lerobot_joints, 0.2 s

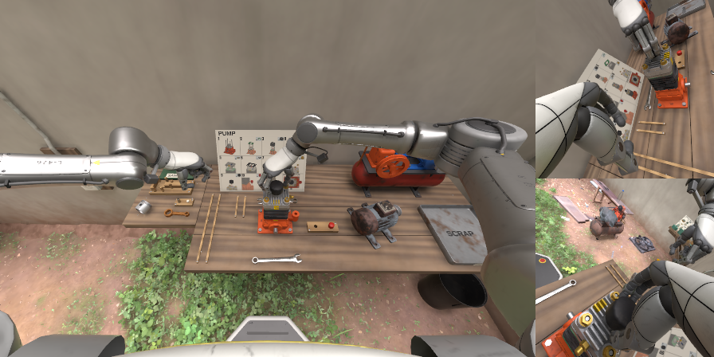R joints 71 45 -75 105 106 -56 -48, 558 -31 252, 1 -1 -100, -37 93 -1, 49, tips 13 18 134, 25 83 135, 6 83 135, -11 43 71. L joints 65 80 -86 129 61 -32 24, 549 235 278, 0 0 -100, -61 79 0, 13, tips 16 -30 122, 18 -72 123, 7 -47 80, -11 -43 71. Torso joints 846. Base. Head 0 49. Camera 134 1 782, 66 0 -75, 0 -100 0
{"right_j1.pos": 71.1, "right_j2.pos": 44.8, "right_j3.pos": -74.8, "right_j4.pos": 104.5, "right_j5.pos": 105.6, "right_j6.pos": -55.9, "right_j7.pos": -47.6, "right_grip.pos": 47, "right_thumb_x.pos": 13.3, "right_thumb_y.pos": 18.3, "right_thumb_z.pos": 133.8, "right_index_x.pos": 25.4, "right_index_y.pos": 82.9, "right_index_z.pos": 135.5, "right_middle_x.pos": 6.3, "right_middle_y.pos": 83.1, "right_middle_z.pos": 134.8, "right_ring_x.pos": -10.5, "right_ring_y.pos": 43.4, "right_ring_z.pos": 71.0, "left_j1.pos": 65.1, "left_j2.pos": 79.7, "left_j3.pos": -86.0, "left_j4.pos": 128.9, "left_j5.pos": 60.9, "left_j6.pos": -32.0, "left_j7.pos": 24.0, "left_grip.pos": 13, "left_thumb_x.pos": 16.4, "left_thumb_y.pos": -30.2, "left_thumb_z.pos": 121.8, "left_index_x.pos": 17.6, "left_index_y.pos": -72.3, "left_index_z.pos": 123.4, "left_middle_x.pos": 7.0, "left_middle_y.pos": -47.2, "left_middle_z.pos": 79.9, "left_ring_x.pos": -10.6, "left_ring_y.pos": -43.4, "left_ring_z.pos": 71.4, "t1.pos": 845.8, "forward.pos": 0.0, "left.pos": 0.0, "turn_left.pos": 0.0, "pan.pos": 0.1, "tilt.pos": 48.7}

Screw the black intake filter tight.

{"right_j1.pos": 72.9, "right_j2.pos": 36.8, "right_j3.pos": -71.6, "right_j4.pos": 92.2, "right_j5.pos": 115.7, "right_j6.pos": -76.4, "right_j7.pos": -77.4, "right_grip.pos": 47, "right_thumb_x.pos": 13.2, "right_thumb_y.pos": 18.4, "right_thumb_z.pos": 133.8, "right_index_x.pos": 26.0, "right_index_y.pos": 83.4, "right_index_z.pos": 135.5, "right_middle_x.pos": 6.3, "right_middle_y.pos": 83.0, "right_middle_z.pos": 134.7, "right_ring_x.pos": -10.5, "right_ring_y.pos": 43.7, "right_ring_z.pos": 70.4, "left_j1.pos": 65.1, "left_j2.pos": 79.7, "left_j3.pos": -86.0, "left_j4.pos": 128.9, "left_j5.pos": 61.0, "left_j6.pos": -32.0, "left_j7.pos": 23.9, "left_grip.pos": 13, "left_thumb_x.pos": 16.2, "left_thumb_y.pos": -29.5, "left_thumb_z.pos": 121.8, "left_index_x.pos": 17.2, "left_index_y.pos": -72.0, "left_index_z.pos": 123.3, "left_middle_x.pos": 6.2, "left_middle_y.pos": -47.5, "left_middle_z.pos": 80.4, "left_ring_x.pos": -10.6, "left_ring_y.pos": -43.4, "left_ring_z.pos": 71.5, "t1.pos": 845.9, "forward.pos": 0.0, "left.pos": 0.0, "turn_left.pos": 0.0, "pan.pos": 0.1, "tilt.pos": 48.7}
